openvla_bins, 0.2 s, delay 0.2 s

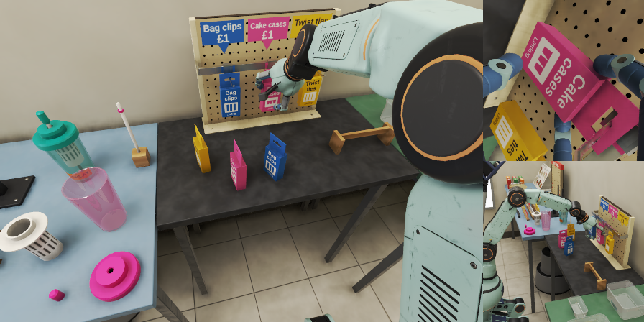R 98 -213 699, -19 2 98, -18 -98 -1, 69, tips 0 -49 147, 37 18 147, -33 18 147. Base. Camera 517, 0 -69 -72

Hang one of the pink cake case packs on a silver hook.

128 128 128 128 128 128 141 128 127 128 129 129 128 127 129 128 128 128 128
